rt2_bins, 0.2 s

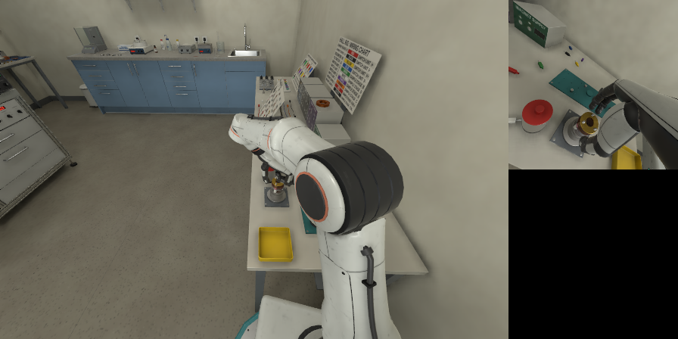R 575 200 118, 1 0 -100, 20 -98 0, 70, tips 22 22 177, 33 113 178, 9 112 178, -14 57 94, -30 56 85. Camera 23 177 682, 72 17 -68, 23 -97 0

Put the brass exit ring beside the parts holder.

0 128 128 127 128 128 128 126 128 128 128 128 130 128 128 130 128 129 128 127 128 128 127
